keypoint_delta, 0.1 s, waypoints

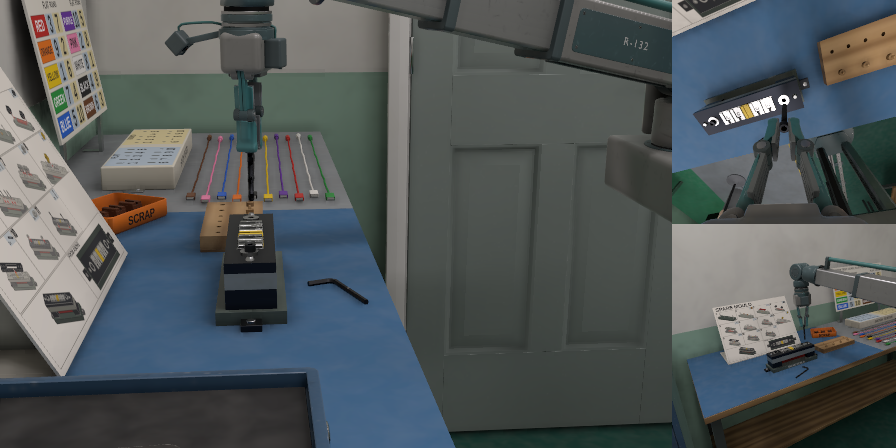R -111 188 1143, 0 100 0, 19 0 98, 11. Base. Camera 1217, 0 25 97, 100 0 0

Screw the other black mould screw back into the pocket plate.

R499518499502500511498500490 B499500500
